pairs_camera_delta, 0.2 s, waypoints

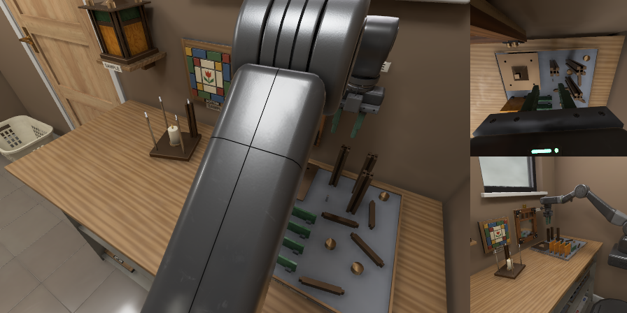R 285 -69 631, 3 75 66, 88 29 -37, 38. Base. Camera 596, -3 -75 -66

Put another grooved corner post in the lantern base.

position x=+26 y=+20 z=+26 rotation rx=+0.4 ry=+1.8 rz=+1.6 | base forward=+0 left=+0 turn_left=+0.0
